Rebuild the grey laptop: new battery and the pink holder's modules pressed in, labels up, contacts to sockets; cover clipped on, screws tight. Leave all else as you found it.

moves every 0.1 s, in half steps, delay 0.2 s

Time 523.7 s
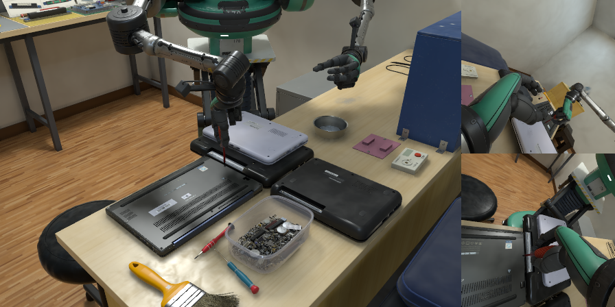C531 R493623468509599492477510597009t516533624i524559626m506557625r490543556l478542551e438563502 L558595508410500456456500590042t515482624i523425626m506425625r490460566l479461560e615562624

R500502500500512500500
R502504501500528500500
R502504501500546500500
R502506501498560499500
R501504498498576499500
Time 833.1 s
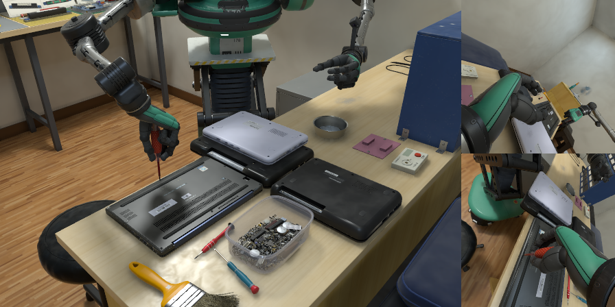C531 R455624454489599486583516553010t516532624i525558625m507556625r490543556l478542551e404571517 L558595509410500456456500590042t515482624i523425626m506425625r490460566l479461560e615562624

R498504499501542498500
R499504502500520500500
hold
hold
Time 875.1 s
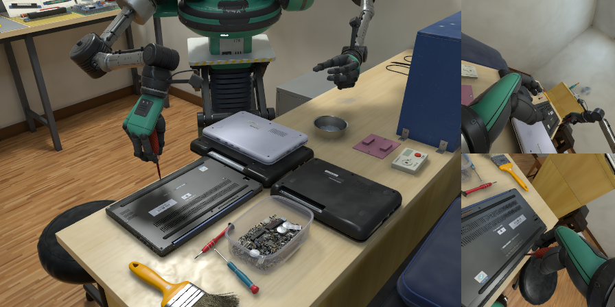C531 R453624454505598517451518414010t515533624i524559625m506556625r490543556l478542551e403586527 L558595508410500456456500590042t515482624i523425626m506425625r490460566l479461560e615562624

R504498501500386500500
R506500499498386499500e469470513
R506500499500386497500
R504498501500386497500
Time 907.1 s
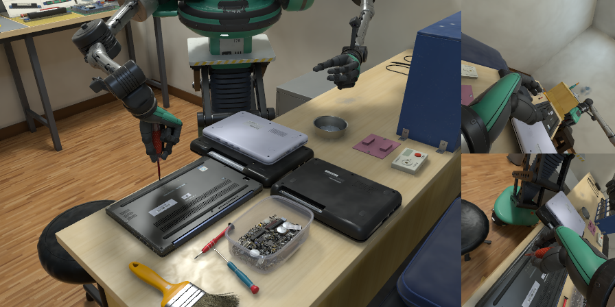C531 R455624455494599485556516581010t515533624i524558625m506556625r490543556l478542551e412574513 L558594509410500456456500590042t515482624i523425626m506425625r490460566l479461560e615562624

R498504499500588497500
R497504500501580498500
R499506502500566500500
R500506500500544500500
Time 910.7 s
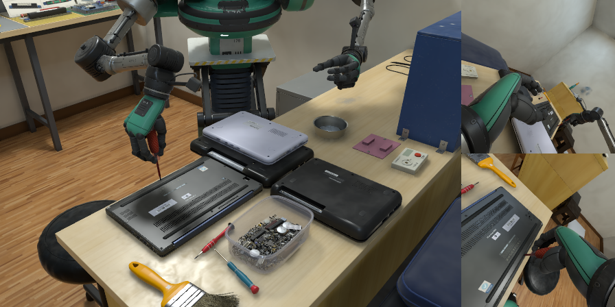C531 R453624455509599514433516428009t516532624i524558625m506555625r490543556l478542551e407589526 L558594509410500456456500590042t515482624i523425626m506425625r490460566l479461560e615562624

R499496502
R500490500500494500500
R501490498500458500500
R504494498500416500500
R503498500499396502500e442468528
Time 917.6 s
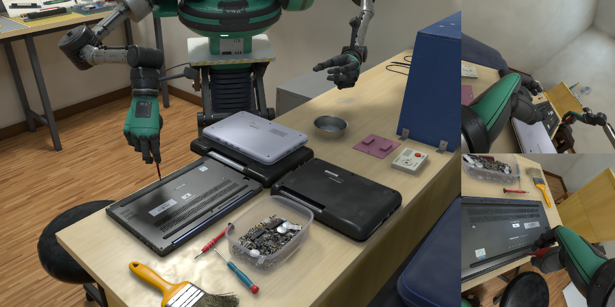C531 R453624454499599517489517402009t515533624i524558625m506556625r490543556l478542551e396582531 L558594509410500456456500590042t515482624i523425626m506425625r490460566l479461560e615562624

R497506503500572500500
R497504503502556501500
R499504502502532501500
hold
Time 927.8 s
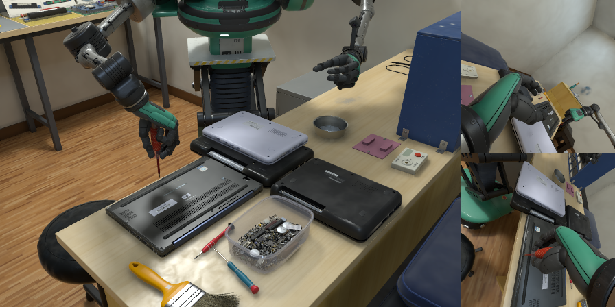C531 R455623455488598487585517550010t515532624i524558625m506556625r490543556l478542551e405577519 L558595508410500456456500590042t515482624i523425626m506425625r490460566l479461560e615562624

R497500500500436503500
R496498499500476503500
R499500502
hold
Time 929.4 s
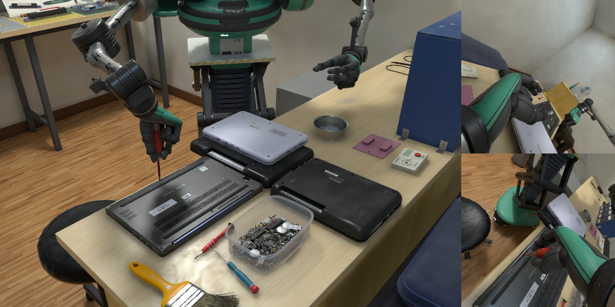C531 R455624455495599484552516584010t516532624i524558625m506556625r490543556l478542551e413573513 L558594509410500456456500590042t515482624i523425626m506425625r490460566l479461560e615562624

R500504497500590500500
R500504497500590500500
R498504499500580500500
R498504499500564500500
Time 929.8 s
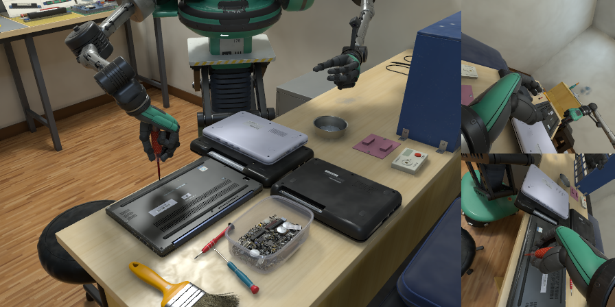C531 R455624454486598489589517542010t516532624i524558625m507556625r490543556l478542551e406576518 L558595509410500456456500590042t515482624i523425626m506425625r490460566l479461560e615562624

R498504499500542497500
R499504502500520497500
R499504502500506500500
hold
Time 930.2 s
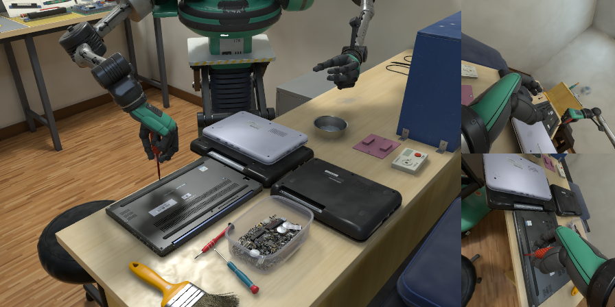C531 R455624454484599495599516503010t516532624i524558625m507556625r490543556l478542551e400578524 L558594509410500456456500590042t515482624i523425626m506425625r490460566l479461560e615562624

hold
R500504500500508500500
R498506499500522500500
R497506497500538500500
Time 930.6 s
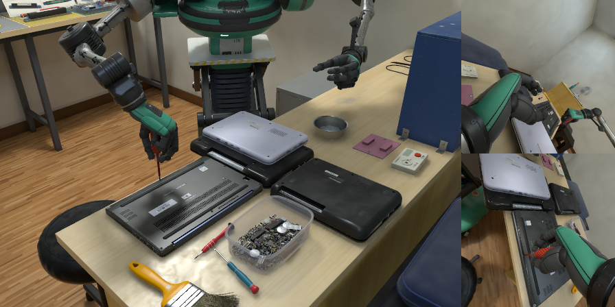C531 R455624454483598495599517502010t516532624i524558625m507556625r490543556l478542551e399578525 L558595509410500456456500590042t515482624i523425626m506425625r490460566l479461560e615562624

R497504497500552500500
R497504497502566501500
R497506497500580500500
R497506497500586500500
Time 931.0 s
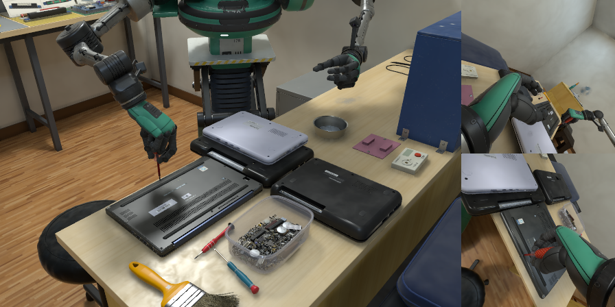C531 R455624454482598500594517472010t516532624i524558625m507556625r490543556l478542551e396578527 L558594509410500456456500590042t515482624i523425626m506425625r490460566l479461560e615562624

R497504497500586500500
R498504499500578500500
R498506499500564500500
R500506500500544500500
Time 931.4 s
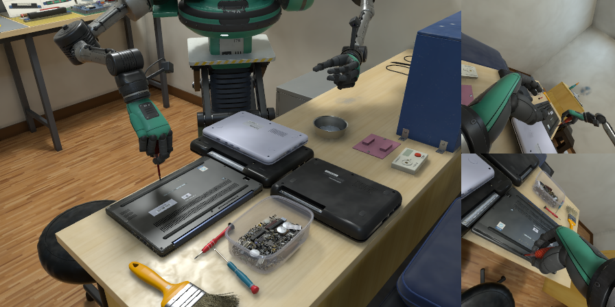C531 R454624453485598510561517423010t516532624i524558625m507556625r490543556l478542551e393578531 L558594509410500456456500590042t515482624i523425626m506425625r490460566l479461560e615562624

R500506500500522500500
hold
hold
R499506502500502500500
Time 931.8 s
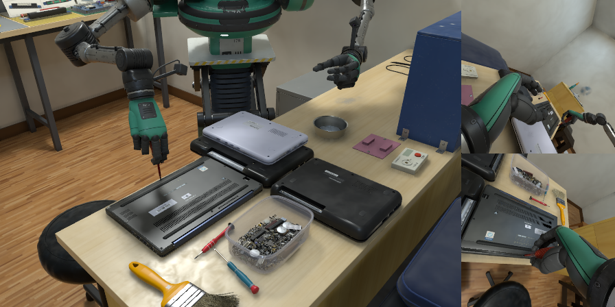C531 R454624453489598513539517409010t516532624i524558625m507556625r490543556l478542551e394579532 L558594509410500456456500590042t515482624i523425626m506425625r490460566l479461560e615562624

R499504502500514500500
R497504500500528500500
R496506502500544500500
R496506502500556500500
R494504501502572501500
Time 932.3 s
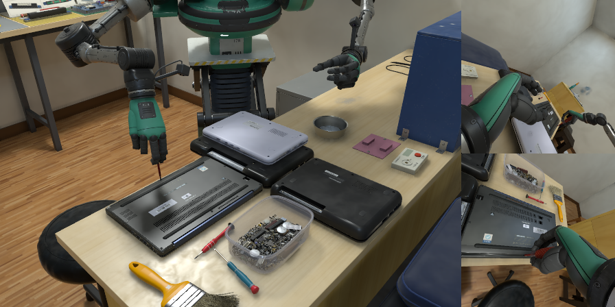C531 R454624453490598514530517406010t516532624i524558625m507556625r490543556l478542551e394580532 L558594509410500456456500590042t515482624i523425626m506425625r490460566l479461560e615562624

R494504501503586500500
R496504502500590500500
R496506505500586500500
R497504503502572501500
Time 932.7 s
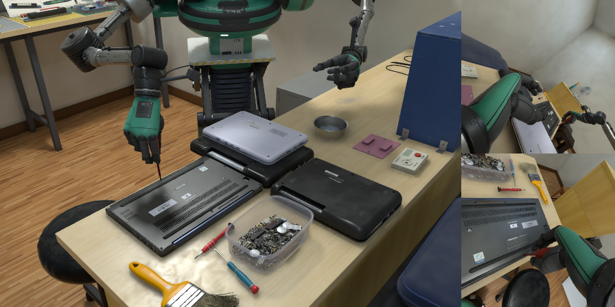C531 R453624454499598518481517403010t516532624i524558625m507556625r490543556l478542551e399584530 L558594509410500456456500590042t515482624i523425626m506425625r490460566l479461560e615562624

R499504502502556501500
R500504500500532503500
hold
R500504500500502500500
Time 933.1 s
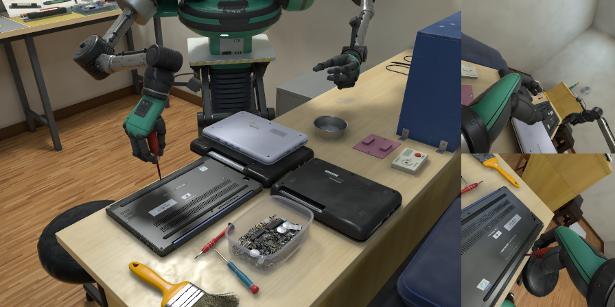C531 R453624454508598516435517426010t516532624i524558625m507556625r490543556l478542551e407588526 L558594509410500456456500590042t515482624i523425626m506425625r490460566l479461560e615562624

hold
hold
R498496499
R500490500500492500500
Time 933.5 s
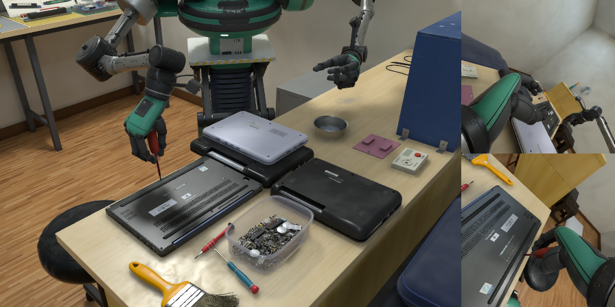C531 R453624455509598516431517430010t516532624i524558625m507556625r490543556l478542551e408588525 L558594509410500456456500590042t515482624i523425626m506425625r490460566l479461560e615562624

R501490498499456502500t501516495i498491497m499496498
R504494498499416502500
R506498499500396500500e443470529
R506498499498392499500
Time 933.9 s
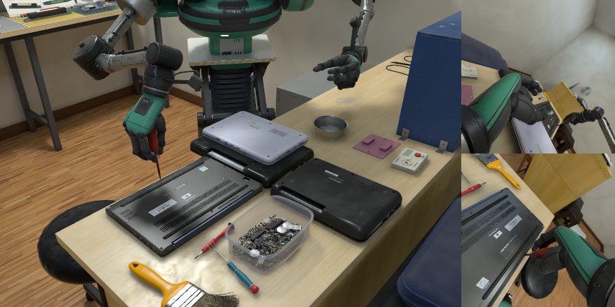C531 R453623454504598517447517417010t516532624i524558625m506556625r490543556l478542551e406587526 L558595508410500456456500590042t515482624i523425626m506425625r490460566l479461560e615562624

R506498499498390499500
R506500499498390499500
R504500501498390499500
R504498501498392499500
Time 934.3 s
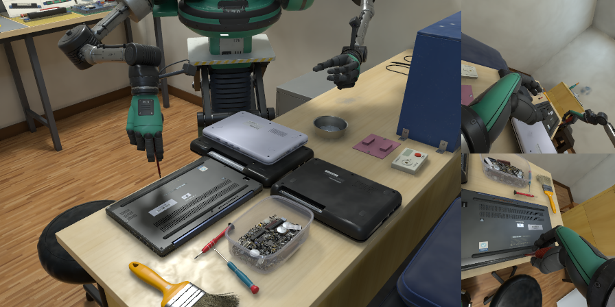C531 R454623454491598516522517404010t516532624i524558625m506556625r490543556l478542551e396581531 L558594509410500456456500590042t515482624i523425626m506425625r490460566l479461560e615562624

R504498501498392499500
R504498501500390497500
R503498503500390497500
R503498503500392497500
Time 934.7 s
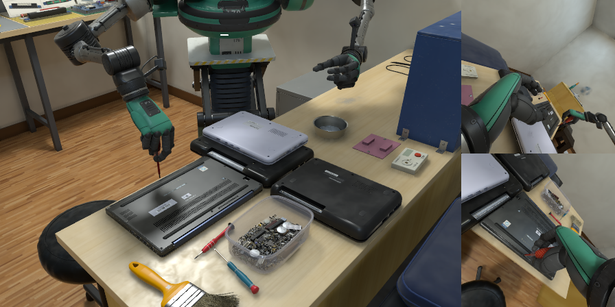C531 R454623454483598504583517447010t516532624i524558625m506556625r490543556l478542551e394578531 L558594509410500456456500590042t515482624i523425626m506425625r490460566l479461560e615562624

R500498503500392500500
R500498503500392500500
R500500503500392500500
R499502504502390501500
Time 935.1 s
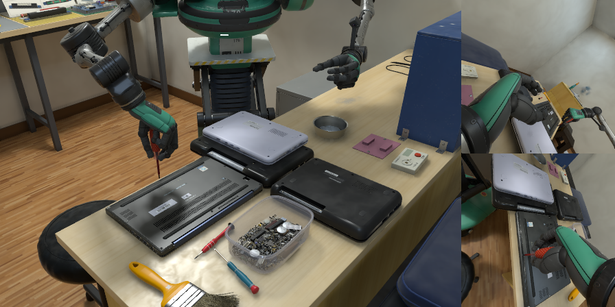C531 R455623454486599491596516523010t516532624i524558625m506556625r490543556l478542551e401578524 L558594508410500456456500590042t515482624i523425626m506425625r490460566l479461560e615562624

R497500503502390501500
R497500503500400503500e543470463
R499500502500436503500
hold
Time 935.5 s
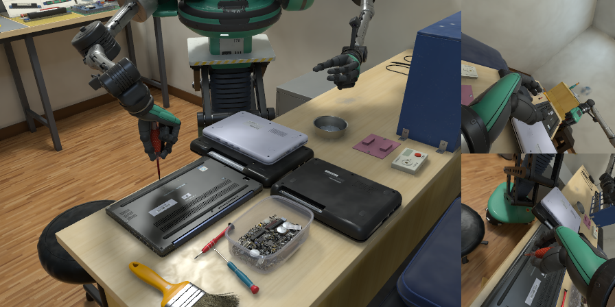C531 R455623454497599484552515584010t516532624i524558625m506556625r490543556l478542551e412575514 L558595508410500456456500590042t515482624i523425626m506425625r490460566l479461560e615562624

hold
R500498500500500500500
R500498500
hold
hold
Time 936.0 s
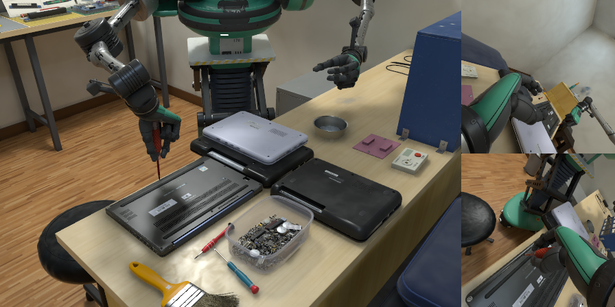C531 R455623454499599484535515593010t516532624i524558625m506556625r490543556l478542551e415572511 L558595508410500456456500590042t515482624i523425626m506425625r490460566l479461560e615562624

R500500503
R499502504e492492501
R500506503e491488498
R500506500e494490498
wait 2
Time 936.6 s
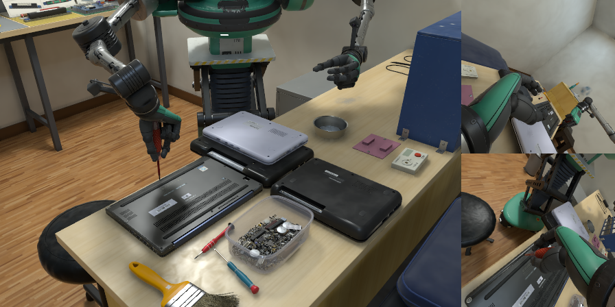C531 R455624455499599484535516592010t516532624i524558625m506556625r490543556l478542551e414571511 L558594508410500456456500590042t515482624i523425626m506425625r490460566l479461560e615562624

hold
R500502500500508500500
R500502500500522500500
R498504499500536500500
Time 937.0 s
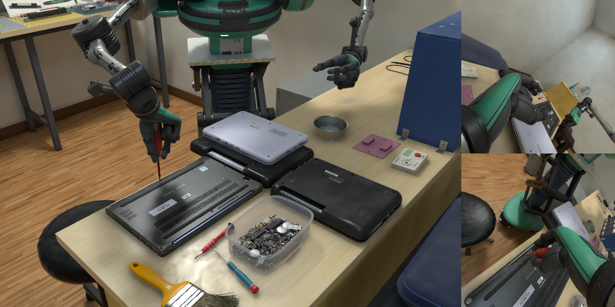C531 R455624455499599484535516592010t516533624i524558625m506556625r490543556l478542551e414570511 L558594509410500456456500590042t515482624i523425626m506425625r490460566l479461560e615562624

R500504497500550500500
R500504497500566500500
R500504497501582498500
R498504499501590498500
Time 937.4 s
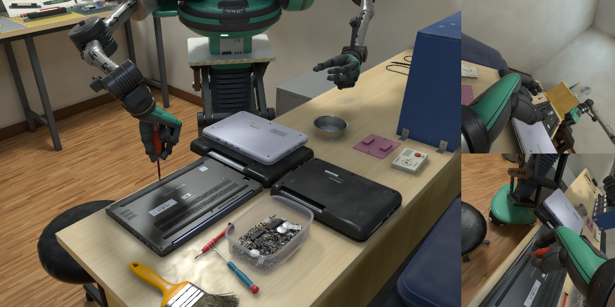C531 R455624455494599485561516578010t516533624i524558625m506556625r490543556l478542551e411572513 L558595509410500456456500590042t515482624i523425626m506425625r490460566l479461560e615562624

R498504499500588500500
R497504500500578500500
R497504500501566498500
R497504500501544498500
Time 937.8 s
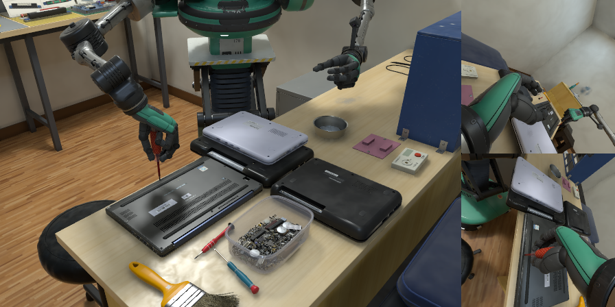C531 R455624454486599491595516528010t515532624i524558625m506556625r490543556l478542551e402574520 L558595509410500456456500590042t515482624i523425626m506425625r490460566l479461560e615562624

R499504502500520500500
R499504502500506500500
hold
hold
